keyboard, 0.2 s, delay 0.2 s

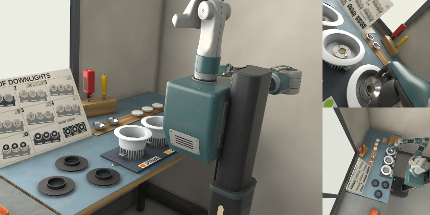R 135 559 1566, 0 100 1, -97 0 25, 34, tips 15 13 124, 15 79 125, 6 45 63, -10 42 56, -22 41 51. Base. Camera 664, 3 33 94, 100 -9 0

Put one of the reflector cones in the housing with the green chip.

> d2 f3 w1 k1 x15
